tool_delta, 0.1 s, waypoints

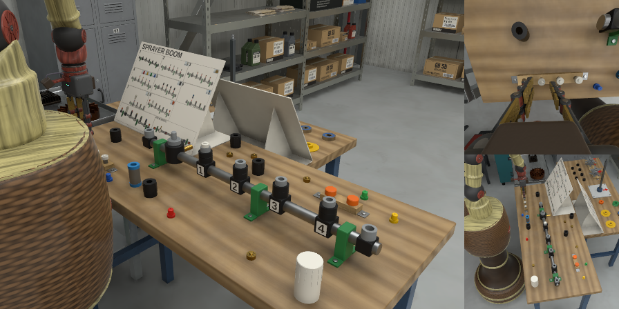R -430 482 1141, 0 100 -1, 72 -1 -70, 38. Base. Camera 558, 0 43 90, 100 0 0

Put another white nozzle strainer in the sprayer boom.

R499500514499500499500 B500499500
